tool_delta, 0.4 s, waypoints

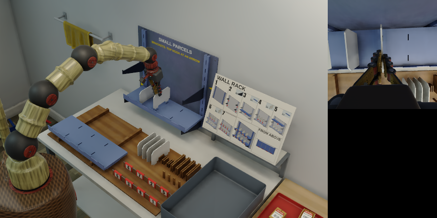R -20 1199 1744, 17 96 20, 75 0 -66, 3. Camera 1425, 0 60 80, 100 -1 0

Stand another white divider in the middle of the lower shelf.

R499501505500500500497
